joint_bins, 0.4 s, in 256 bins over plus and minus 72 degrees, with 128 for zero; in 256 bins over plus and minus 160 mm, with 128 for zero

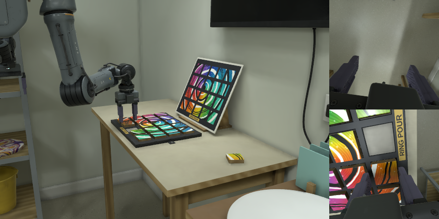R joints -10 4 36 102 55 -101 90, 238 -533 846, 0 -1 -100, -1 100 -1, 54. L joints 27 -12 -48 81 35 -111 14, 457 -78 967, 0 0 -100, 0 -100 0, 94. Torso joints 611. Base. Camera -1032 -129 1246, 88 -40 -26, -42 -91 -1

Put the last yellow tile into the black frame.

130 118 154 136 114 137 84 168 128 128 128 128 128 128 128 255 128 128 128 128
